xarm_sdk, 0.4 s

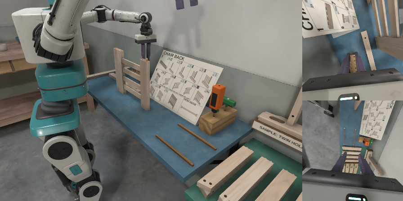R 447 -351 540, 17 -14 -98, 96 23 14, 48. L 532 226 183, -1 0 -100, -100 -8 1, 20. Base. Camera 97 -910 563, 34 81 -49, 92 -38 1
right.set_servo_cartesian([446.6, -350.6, 540.4, 172.1, 9.9, 102.2])
right.set_gripper_position(317)
left.set_servo_cartesian([532.0, 225.9, 183.2, 179.6, 0.1, -85.3])
left.set_gripper_position(133)
base.move(0.0, 0.0, 0.0)

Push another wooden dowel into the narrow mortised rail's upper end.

right.set_servo_cartesian([446.6, -350.7, 540.1, 172.1, 9.9, 102.2])
left.set_servo_cartesian([552.8, 281.8, 112.1, 179.8, 0.2, -85.3])
base.move(0.0, 0.1, 0.0)
